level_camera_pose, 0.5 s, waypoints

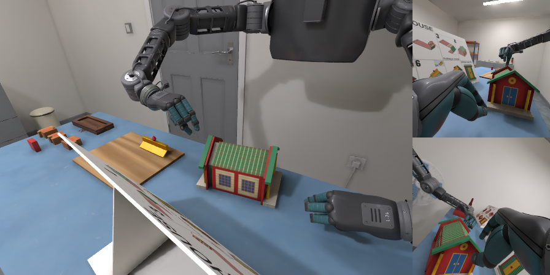R -52 252 509, 52 80 -29, 49 -56 -66, 19, tips 15 23 124, 15 71 126, 7 44 74, -10 40 66. L 203 345 319, -33 65 69, 93 36 12, 0, tips 14 -41 124, 17 -50 125, 6 -43 73, -10 -41 65. Base. Camera 397, -3 48 87, 100 5 0
R487563377552580471549444434019t500500500i500500500m500500500r500500500 L551586330467565569593536512000t500500500i500500500m500500500r500500500 B500500500

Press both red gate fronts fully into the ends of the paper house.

R485568378558577474521454414020i500501499r500500499 L549587335462555574588545512000t501494498i501502499m500500494r500500496
